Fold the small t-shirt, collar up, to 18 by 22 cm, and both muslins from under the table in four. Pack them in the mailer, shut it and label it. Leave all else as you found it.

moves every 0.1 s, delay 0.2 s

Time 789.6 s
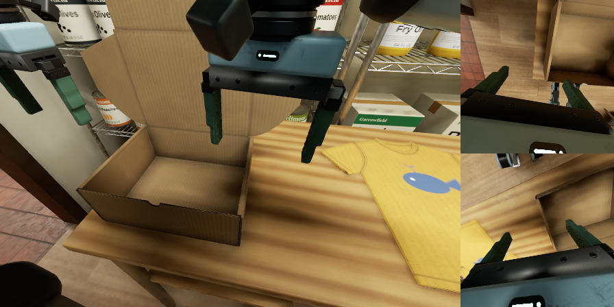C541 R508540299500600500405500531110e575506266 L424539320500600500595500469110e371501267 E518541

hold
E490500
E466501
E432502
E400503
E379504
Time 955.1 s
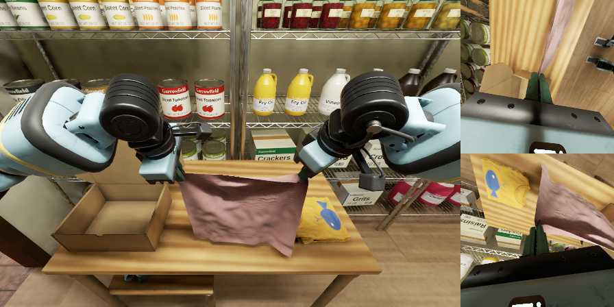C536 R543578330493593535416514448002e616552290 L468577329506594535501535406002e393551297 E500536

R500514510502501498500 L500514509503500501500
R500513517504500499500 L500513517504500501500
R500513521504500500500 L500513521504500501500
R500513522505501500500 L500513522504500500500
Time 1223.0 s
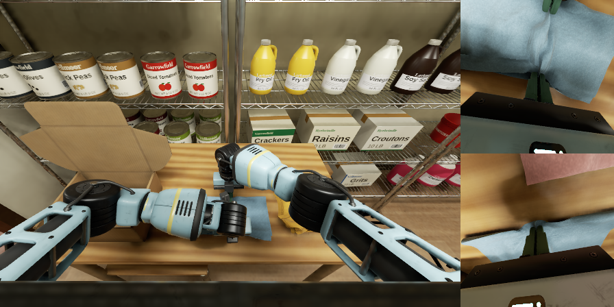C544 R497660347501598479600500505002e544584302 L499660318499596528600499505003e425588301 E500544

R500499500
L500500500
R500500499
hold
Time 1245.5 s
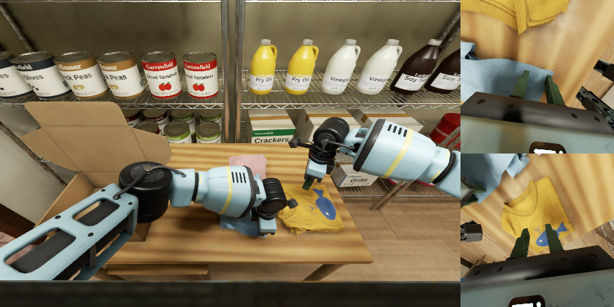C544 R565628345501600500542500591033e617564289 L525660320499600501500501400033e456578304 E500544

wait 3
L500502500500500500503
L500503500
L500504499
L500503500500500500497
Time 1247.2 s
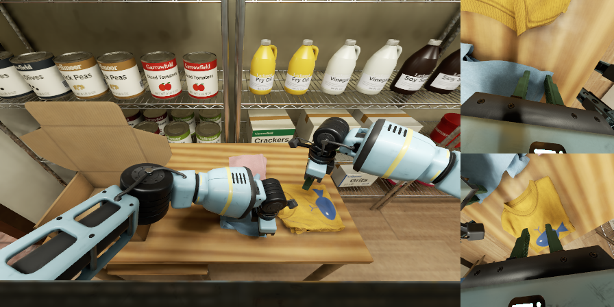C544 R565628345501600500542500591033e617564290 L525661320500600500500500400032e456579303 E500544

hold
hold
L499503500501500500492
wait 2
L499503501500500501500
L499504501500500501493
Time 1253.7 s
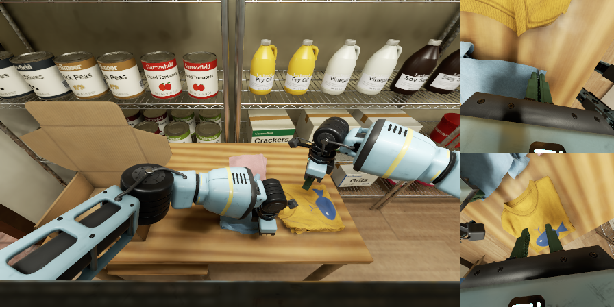C544 R565628345501600500542500591033e617564290 L526661320499600501501501400002e456579303 E500544

hold
L499503501
L499502501
L499501500
L499500500
hold
L499499501
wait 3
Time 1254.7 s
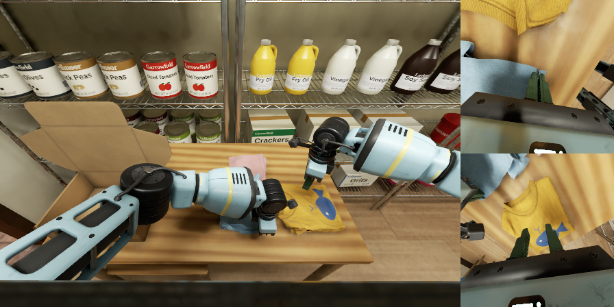C544 R565628345501600500542500591033e617564289 L525660320499600501501501400002e456579303 E500544

R499501498500499500500 L500492499500497500500
R498501496500498500500 L499483499500494499500
R498500495500497500500 L496475500500490499500
R497500494499496500500 L494472500499487499500
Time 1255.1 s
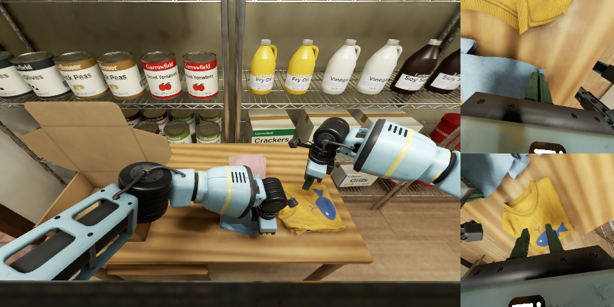C544 R564628344501600500541499591033e617564289 L525656320499600501505501400002e454577304 E500544

R496501494499496500500 L494474501499484500500
R496501494500497500500 L493480501499483500500
R496501494500498500500 L492484500500482500500
R497501494500498500500 L490486500500482500500e488492505
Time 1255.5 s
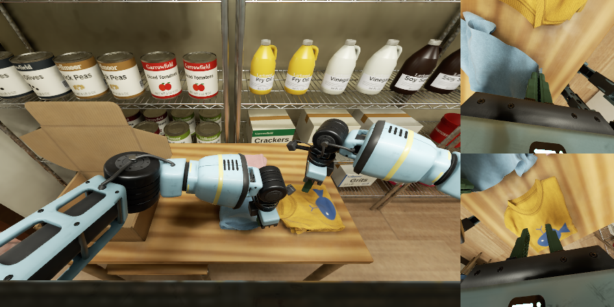C544 R563628342500600500536500593033e618564289 L522646320500600500527500404002e449573307 E500544

R497501494500497500500 L489487500500482500500e487492505
R497501495 L487487500500482500500e486493504
R496501495500498500500 L487487500499481500500
R496502495500497500500 L486488500499481500500
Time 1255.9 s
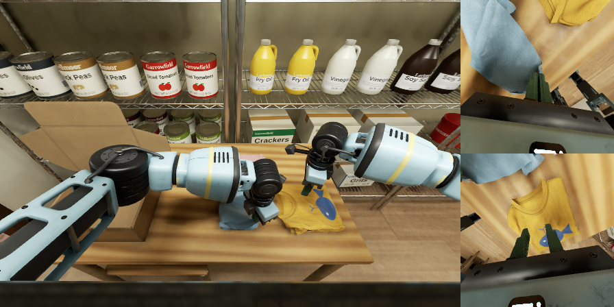C544 R561628339501600500533500595033e618564288 L518640320500600501551500414002e443569308 E500544

R496503495500497500500 L486490500500482500500
R496502495500498500500 L486490500500482500500
R496503495500498500500 L484491500500482500500
R496503495500498500500 L484492499500482500500
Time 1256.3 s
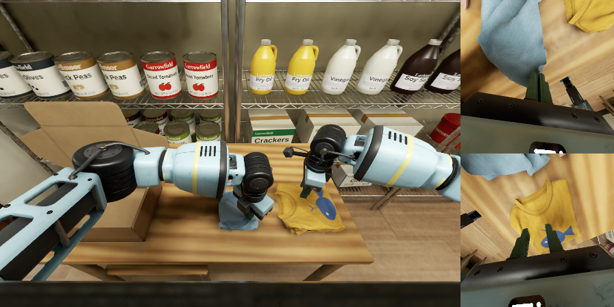C544 R560629337501600500529500596033e618565288 L512635320500600500573500432002e437568309 E500544

R496503495500497500500 L484492500500482500500
R496502496 L484493500500481500500
R495503496500498500500 L484495500499481500500e485496500
R495503495500497500500 L485496499499482500500
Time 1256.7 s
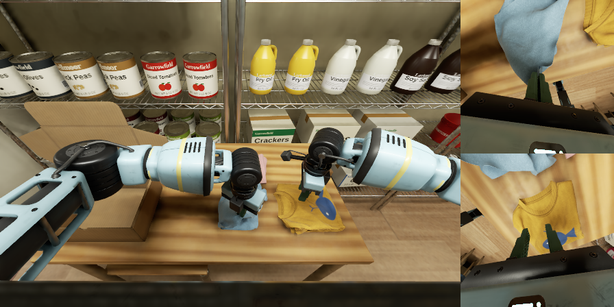C544 R558630335501600500526500597033e618565288 L505631320500600501589500454002e429568309 E500544

R495503495499497500500 L485496500500482500500
R495502496500498500500 L485497499500482500500
R494502496500498500500 L485499499500482500500
R494502495500497500500 L486500500500482500500
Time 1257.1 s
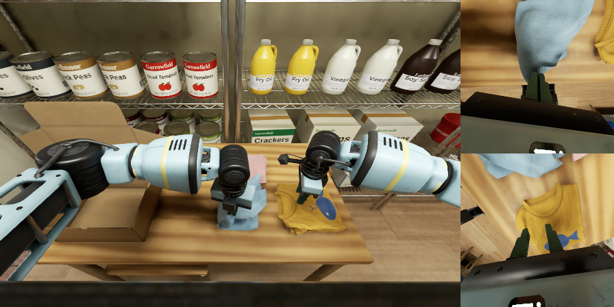C544 R556631333501600500522500598033e617566288 L498629319500600500598500480002e423567308 E500544

R494502495500497500500 L487500500500482500500
R494502496500497500500 L487500500500482500500
R493503496 L487501499500482500500
R492503496500498500500 L486501500500482500500
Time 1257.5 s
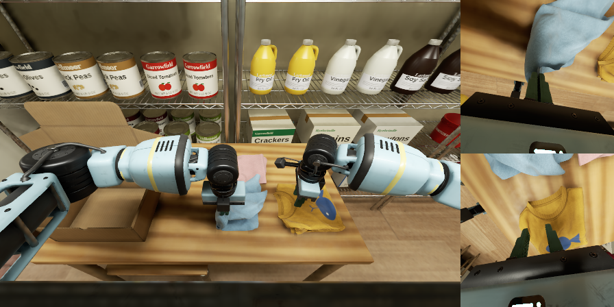C544 R553632331501600500518500598033e617567289 L492629319500600500600500507002e417568307 E500544

R492503496500497500500 L486502500499482500500
R492502496500497500500 L487502500499481500500e488500496
R492502496500497500500 L487503499500481500500
R491502496 L487503499500482500500
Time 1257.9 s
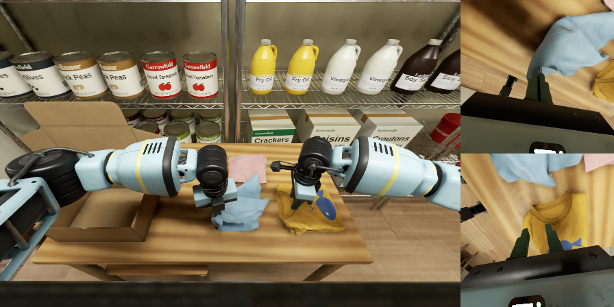C544 R550634329501600500514500599033e615568290 L487630319500600500594500534002e411569305 E500544

R491504496500498500500 L486504499500482500500
R491503496500497500500 L486504500500482500500
R490503496500497500500 L486505500500482500500
R490503496500497500500 L487505499500482500500
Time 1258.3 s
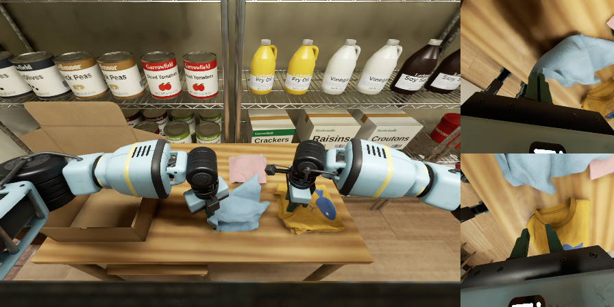C544 R546635328501600500511500599033e613569291 L481632319500600500581500558002e406571303 E500544

R490503496 L487505499500482500500
R490502497500498500500 L487506499500482500500
R489503497500497500500 L487507500500482500500e489502494
R488503497500497500500 L486508500500481500500
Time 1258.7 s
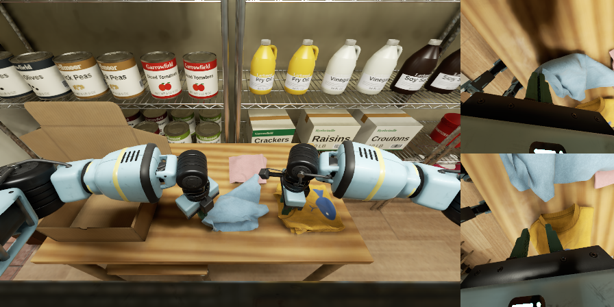C544 R542636326501600500507500600033e610570293 L475634319500600500563500578002e401573299 E500544

R488503496500497500500 L486509499500481500500
R488503496 L487510499500482500500
R489503497500498500500 L487510500500482500500
R489503497500497500500 L487511499500483500500
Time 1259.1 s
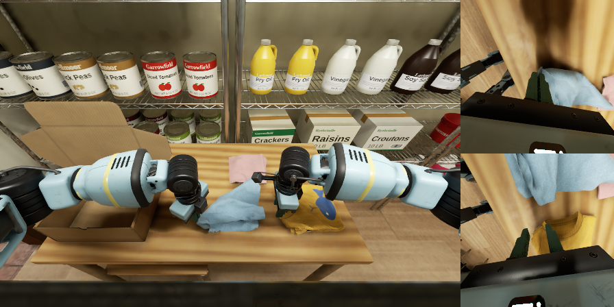C544 R537637324501600500503500600033e607571295 L469638318500600500539500592002e396575296 E500544

R490502498 L490509499500486500500
R493502498500499500500 L493507499500490500500
R496501499 L496504500500494500500
hold
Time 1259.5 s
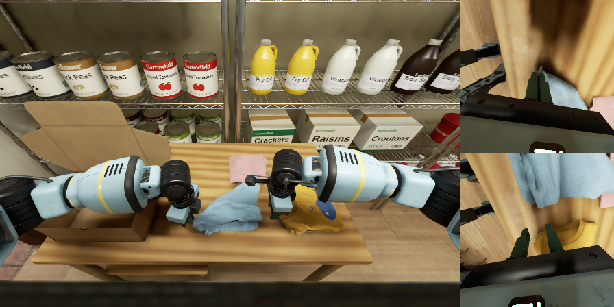C544 R533638323501600501500499600033e604572297 L465642318500600500519500598002e393578293 E500544

hold
hold
R496503503499499500500
R492506507499498500500
R487510510500497500500
